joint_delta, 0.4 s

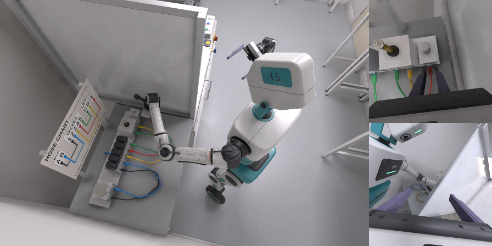R joints 29 31 25 123 -58 92 -43, 341 -171 353, 11 99 -7, 92 -8 39, 128. L joints 71 37 -59 76 -128 94 60, 630 319 59, 30 17 -94, 51 -86 0, 28. Torso joints 390. Base. Camera 8 609 1243, 30 -33 -89, -72 -69 1

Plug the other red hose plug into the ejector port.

L534513517566526574531500
